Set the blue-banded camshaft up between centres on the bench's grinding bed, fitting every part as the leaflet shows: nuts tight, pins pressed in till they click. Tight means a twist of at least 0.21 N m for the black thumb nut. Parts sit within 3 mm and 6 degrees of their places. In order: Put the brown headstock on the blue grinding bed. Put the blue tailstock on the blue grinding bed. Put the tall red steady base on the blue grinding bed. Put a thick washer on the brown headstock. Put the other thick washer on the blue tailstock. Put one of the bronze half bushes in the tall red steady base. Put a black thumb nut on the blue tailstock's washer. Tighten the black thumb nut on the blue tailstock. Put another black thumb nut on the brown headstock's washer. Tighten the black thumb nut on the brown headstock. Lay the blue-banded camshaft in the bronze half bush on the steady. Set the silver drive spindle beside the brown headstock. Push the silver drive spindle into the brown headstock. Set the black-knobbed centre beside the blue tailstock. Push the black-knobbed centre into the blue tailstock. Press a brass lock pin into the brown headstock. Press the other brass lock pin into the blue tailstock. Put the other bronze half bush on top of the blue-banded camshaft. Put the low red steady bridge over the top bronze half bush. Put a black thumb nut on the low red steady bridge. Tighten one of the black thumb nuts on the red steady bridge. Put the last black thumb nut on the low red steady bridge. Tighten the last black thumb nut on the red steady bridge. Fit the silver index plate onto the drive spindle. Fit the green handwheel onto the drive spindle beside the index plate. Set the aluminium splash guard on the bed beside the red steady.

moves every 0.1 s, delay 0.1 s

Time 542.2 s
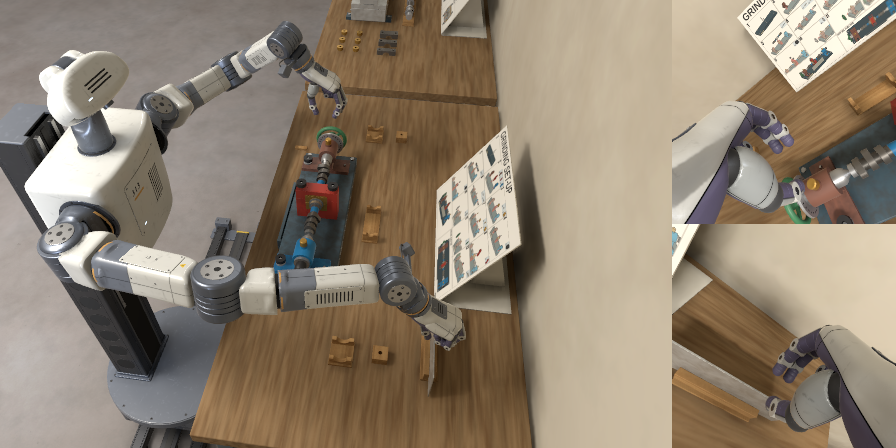C548 R553752399500600500599500486023t515528624i523566625m506565625r490540566l479539560e447702393 L492720557500600500401500514038t515480625i524427625m506427625r490460566l479461559e421721608

hold
R500500500
hold
hold
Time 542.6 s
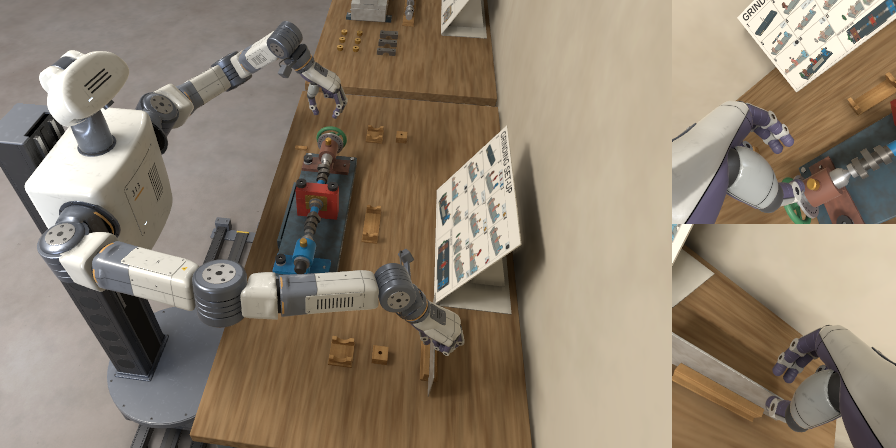C548 R553755398500600500599500486023t515528624i523566625m506565625r490540566l479539560e447702393 L492720557500600500401500514038t515480625i524427625m506427625r490460566l479461559e421721608

R500509500
R499519500
R498524500
R499520500
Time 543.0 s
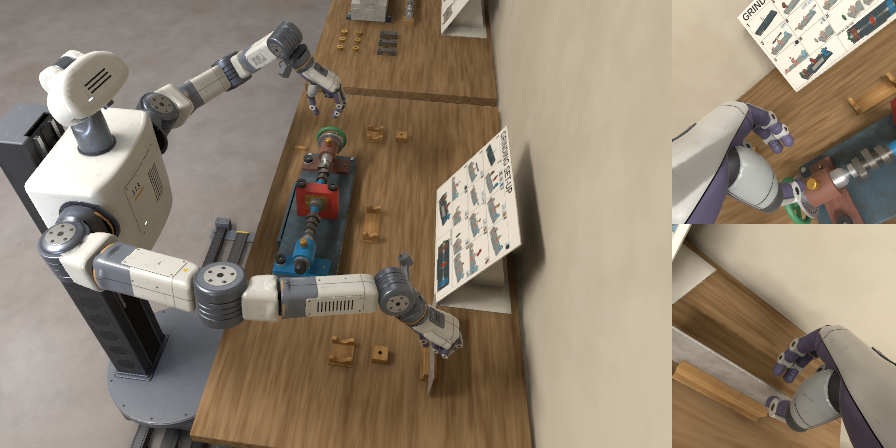C548 R553761399500600500599500486023t515528624i523566625m506565625r490540566l479539560e447705392 L492720557500600499401500514038t515480625i524427625m506427625r490460566l479461559e421721608

R500511500
hold
hold
hold
Rt500506500i500496500m500496500
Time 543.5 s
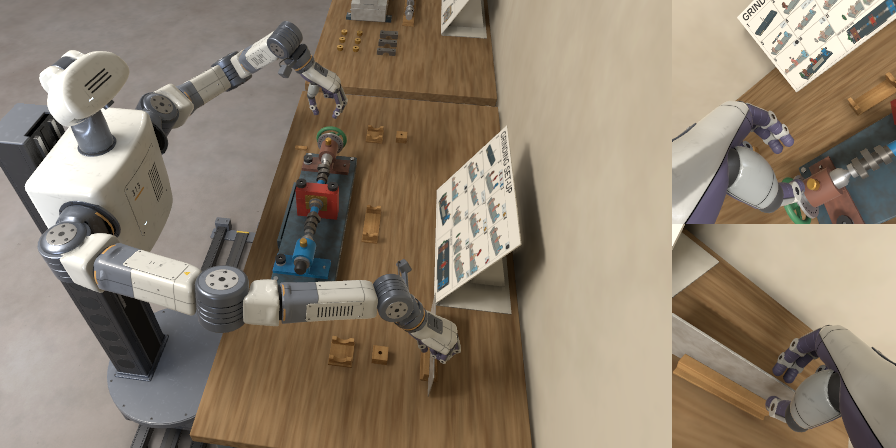C548 R553763399500600500599500486023t515528624i523566625m506565625r490540566l479539560e447707392 L492720557500600499401500514038t515480625i524427625m506427625r490460566l479461559e421721608

hold
Ri500496500m500496500
Rt500505500i500496500m500496500
Rt500504500i500496500m500496500
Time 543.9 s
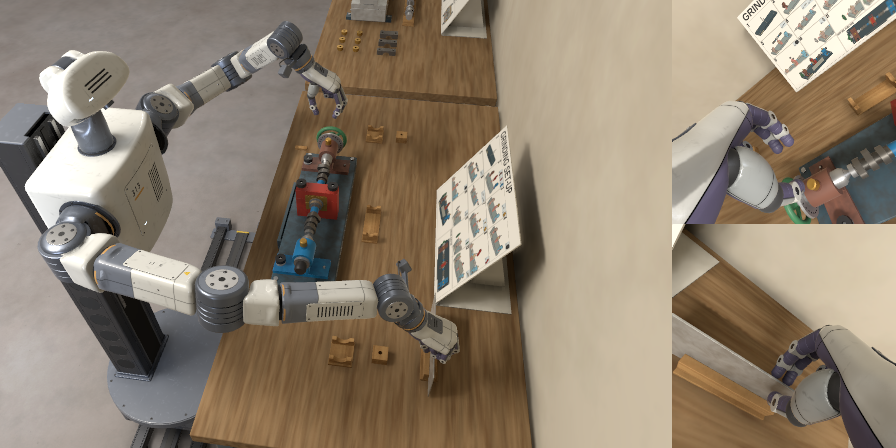C548 R553763399500600500599500486012t515534624i523561625m506561625r490540566l479539560e447706392 L492720557500600500401500514038t515480625i524427625m506427625r490460566l479461559e421721608

Rt500504500i500496500m500496500
Rt500505500i500496500m500496500
Ri500496500m500496500
Rt500505500i500496500m500496500
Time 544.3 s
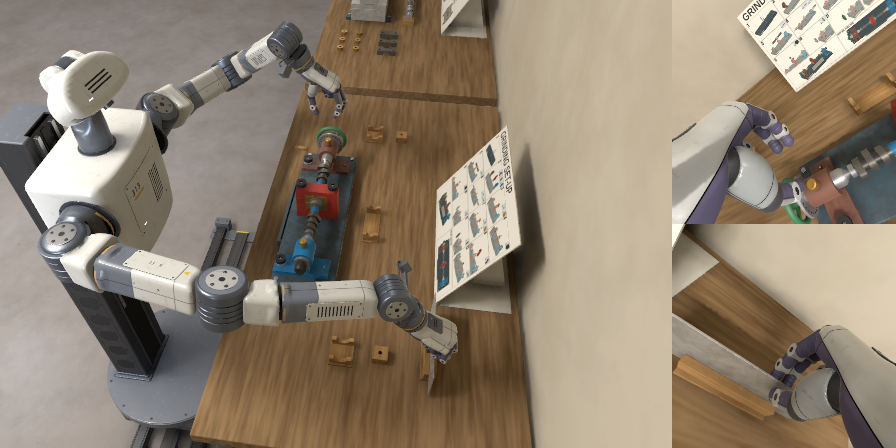C548 R553763399500600500599500486001t515540625i523556625m506556625r490540566l479539560e447706392 L492720557500600500401500514038t515480625i524427625m506427625r490460566l479461559e421721608

Rt500501500i500495500m500495500
R500501500t500502499i500499500m500499500
Rt500509497i499498499m500497498r500500499l500500499
Rt501517494i499496498m500496497r500500497l501500497
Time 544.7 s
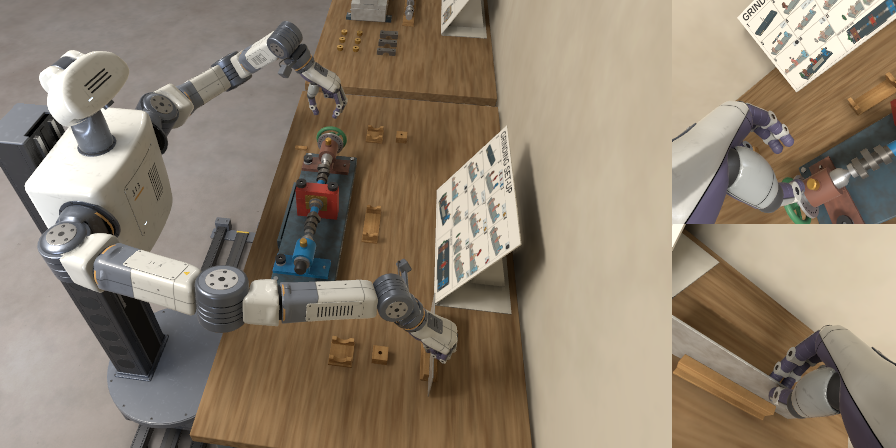C548 R553763399500600500599500486000t515540625i524554626m506554626r490540566l479539560e447707392 L492720557500600499401500514038t515480625i524427625m506427625r490460566l479461559e421721608

Rt502520493i498493497m500493496
Rt502517493i498492497m499492496r500500497l501500497
Rt502517493i498491496r500500497l501500497
Rr500500497
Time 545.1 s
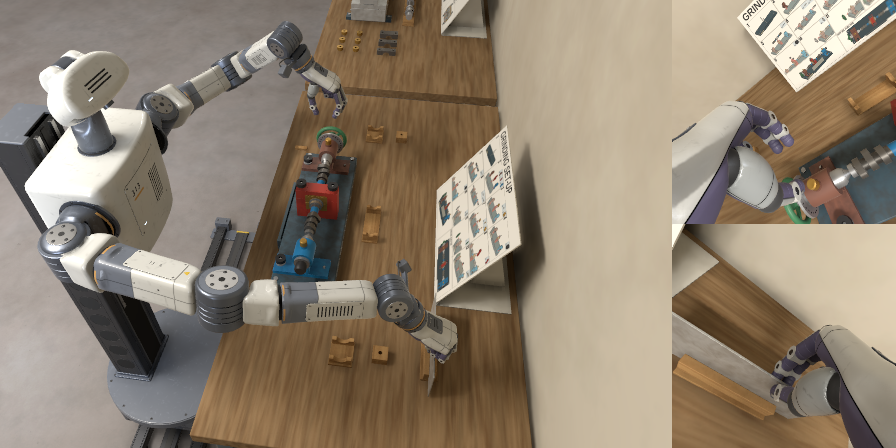C548 R553763399500600500599500486000t515542624i523554625m506555625r490540562l479539556e447707392 L492720557500600499401500514038t515480625i524427625m506427625r490460566l479461559e421721608

Rm500491496r500500497l500500498
R500500500r500500497l500500498
R500498500
R500488500r500501498l500501498
R500474500
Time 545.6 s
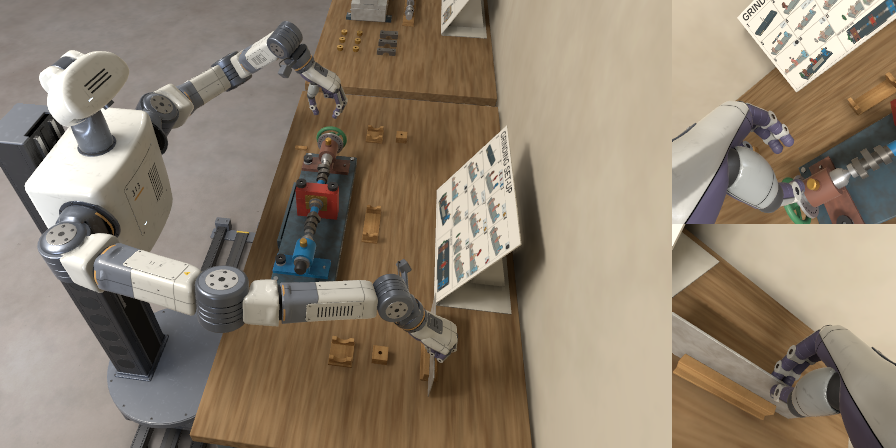C548 R553763399500600500599500486000t516542624i523554625m507554625r491540559l479539553e447706392 L492720557500600500401500514038t515480625i524427625m506427625r490460566l479461559e421721608

R500458500
R499447502r499501499l500501499
R497443503
R496442506
